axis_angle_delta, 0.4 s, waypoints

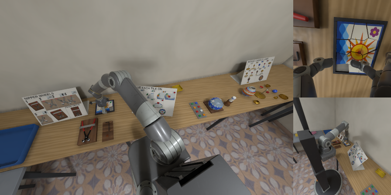R 666 286 44, 0 2 -100, 98 -18 -1, 46, tips 0 -36 158, 30 124 158, 0 34 161, -30 123 159. Base. Head -25 53. Camera 8 125 922, 55 -26 -79, -42 -91 0

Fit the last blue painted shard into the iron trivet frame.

position: 3.2 -5.5 11.5; rotation: -0.03 -0.06 1.00 20.1; gripper: 4.8; thumb: 0.0 -0.1 0.0; index: 0.0 0.0 0.0; middle: 0.0 0.1 0.0; ring: 0.0 0.3 -0.3
base: 0.0 0.0 0.0
head: 0.1 0.0
